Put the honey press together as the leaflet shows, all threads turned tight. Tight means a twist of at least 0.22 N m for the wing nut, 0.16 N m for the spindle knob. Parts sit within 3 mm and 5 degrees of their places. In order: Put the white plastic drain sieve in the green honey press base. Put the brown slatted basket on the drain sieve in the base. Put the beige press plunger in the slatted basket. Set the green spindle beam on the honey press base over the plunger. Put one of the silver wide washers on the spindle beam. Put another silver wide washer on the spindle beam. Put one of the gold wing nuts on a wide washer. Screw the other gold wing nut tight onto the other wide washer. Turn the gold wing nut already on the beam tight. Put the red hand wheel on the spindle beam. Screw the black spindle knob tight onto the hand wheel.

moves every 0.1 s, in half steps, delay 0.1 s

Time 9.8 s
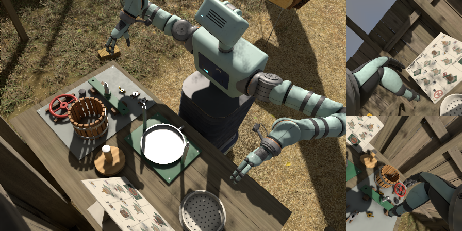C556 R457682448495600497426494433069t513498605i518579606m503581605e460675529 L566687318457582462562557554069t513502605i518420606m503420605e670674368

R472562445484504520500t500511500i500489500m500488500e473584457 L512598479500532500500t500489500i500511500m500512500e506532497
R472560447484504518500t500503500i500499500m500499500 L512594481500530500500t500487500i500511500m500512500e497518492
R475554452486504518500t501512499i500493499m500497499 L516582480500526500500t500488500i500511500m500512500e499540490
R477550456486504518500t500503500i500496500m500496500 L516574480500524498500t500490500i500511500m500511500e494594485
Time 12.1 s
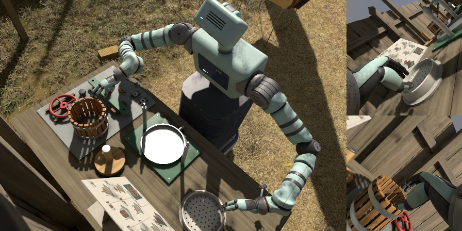C556 R438719413457585469432447449036t513515604i518564605m504564606e458723507 L572746306443582494581558508020t513477605i518445606m504445605e661725365

hold
L500512502
L502526500
L502532500e488512499
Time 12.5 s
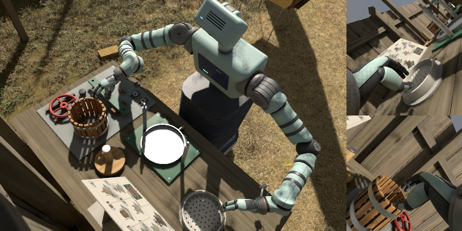C556 R438719414457585469432447449036t513515604i518564605m504564606e458723507 L572748306443582494581558508020t513477605i518445606m504445605e661726365

L500534502e488512501
L500530504500500498500e488516503
L500522502
L500510502
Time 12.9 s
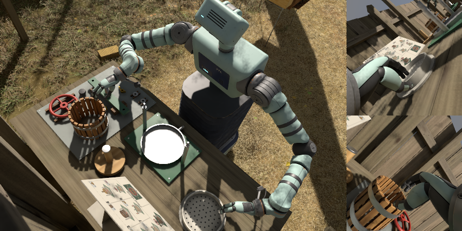C556 R438719414457585469432447449036t513515604i518564605m504564606e459723507 L572756306443582495582557508020t513477605i518445606m504445605e658730367

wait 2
Lt500502500
L500498502t500499500i500504499m500502500
L500500502t500496500i500506499m500504500
L500502502t500497501i500506500
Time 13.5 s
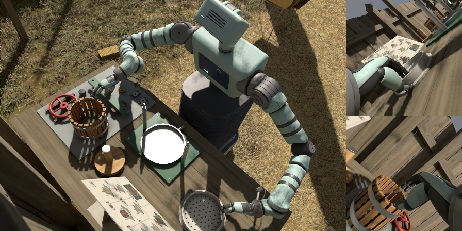C556 R438719414457585469432447449036t513515604i518564605m504564606e459723507 L572757306443582495582557508017t513475604i518445605m504445605e658730367

L500504500t500497500m500504500
L500504500t500498500i500504500m500504500
L500504502t499498501i500501500m500504501
L500504502m500504500
